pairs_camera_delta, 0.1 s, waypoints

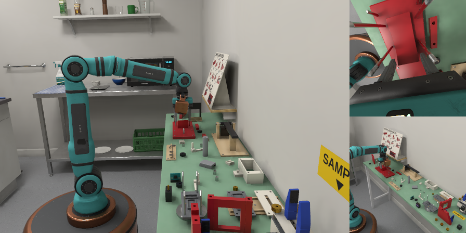R 46 14 1545, 2 96 27, 100 -3 0, 65. Camera 490, -3 -96 -26

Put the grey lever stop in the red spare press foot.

position x=+15 y=-49 z=-87 rotation rx=-0.1 ry=+0.0 rz=-0.1
